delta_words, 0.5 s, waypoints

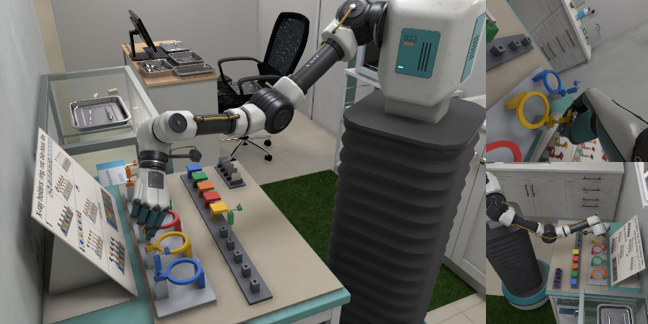R -217 568 723, -34 92 -20, 38 -5 -92, 2, tips 15 34 124, 16 57 126, 7 45 63, -10 43 56, -22 42 51. Base. Camera 686, 0 48 88, 100 1 0

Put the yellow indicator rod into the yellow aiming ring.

R open 13t500491500i499511500m500500502r500498503l500498504 B500500500
